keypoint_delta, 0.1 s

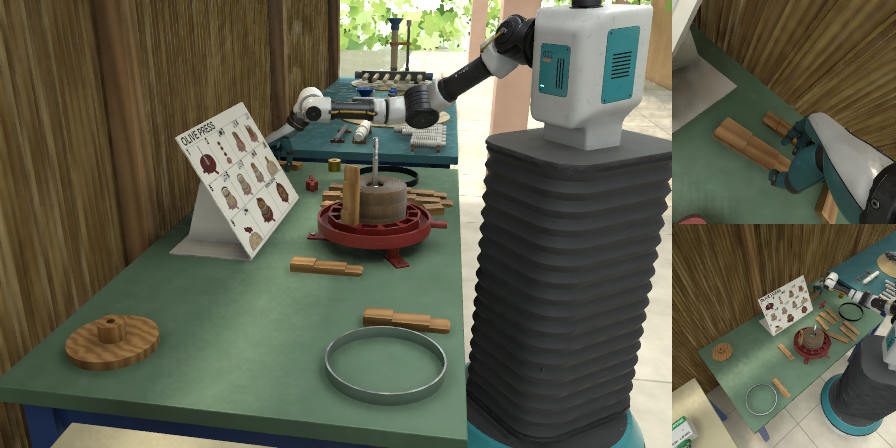R -175 515 1799, 1 100 0, -99 1 12, 26, tips 15 18 125, 15 75 125, 6 44 74, -10 40 66, -21 39 59. Base. Camera 560, 0 36 93, 100 0 0

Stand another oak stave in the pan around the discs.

R501521501503499500494499502t500500500i500500500m500500500r500500501l500501499 B500500500
